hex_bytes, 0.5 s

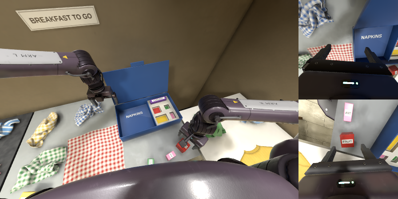R 201 557 155, 0 100 0, -66 0 75, 80. L -254 486 347, 0 100 0, 99 0 14, 110. Base. Head -8 52. Camera 669, 0 79 61, 100 0 0

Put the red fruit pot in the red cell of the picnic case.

8047BA82E80080080044D7FD8047FD800800800000800800800800800
